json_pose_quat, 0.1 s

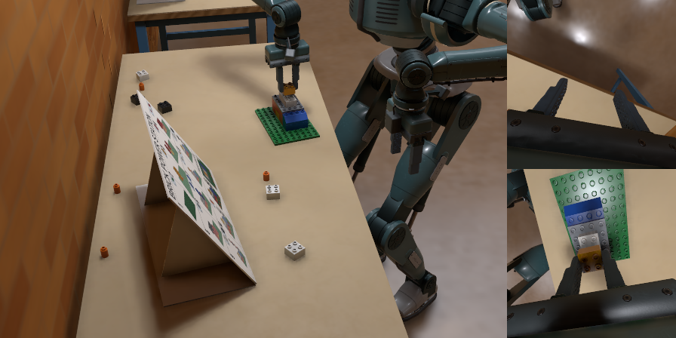R 292 -133 102, 0 0 -100, 95 -32 0, 30. L 370 379 168, 0 0 -100, 31 95 0, 71. Base. Camera 1271 1176 977, -45 -69 -58, -82 57 -4
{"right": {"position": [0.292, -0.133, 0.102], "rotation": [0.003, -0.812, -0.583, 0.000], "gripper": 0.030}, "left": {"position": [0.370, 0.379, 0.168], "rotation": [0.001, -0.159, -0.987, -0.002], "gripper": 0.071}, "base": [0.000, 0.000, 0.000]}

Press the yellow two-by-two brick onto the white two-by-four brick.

{"right": {"position": [0.292, -0.133, 0.101], "rotation": [0.003, -0.812, -0.584, 0.000], "gripper": 0.022}}
